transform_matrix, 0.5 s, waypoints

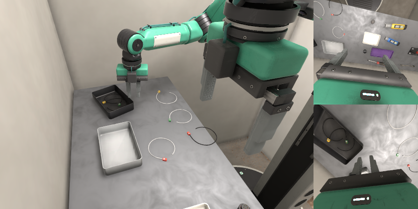R 539 -337 919, 1 1 -100, -96 27 -1, 24. L 480 111 1164, 0 0 -100, 0 100 0, 110. Camera 648 285 1350, -25 -75 -61, -95 30 1
right matrix: -0.268 -0.963 0.013 0.539 -0.963 0.268 0.006 -0.337 -0.010 -0.011 -1.000 0.919; gripper: 0.024
left matrix: -1.000 0.000 -0.003 0.480 0.000 1.000 0.001 0.111 0.003 0.001 -1.000 1.164; gripper: 0.110

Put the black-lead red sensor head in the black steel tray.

right matrix: -0.002 -1.000 0.006 0.413 -1.000 0.002 0.014 -0.198 -0.014 -0.006 -1.000 0.918
left matrix: -1.000 0.000 -0.002 0.480 0.000 1.000 0.001 0.111 0.002 0.001 -1.000 1.164
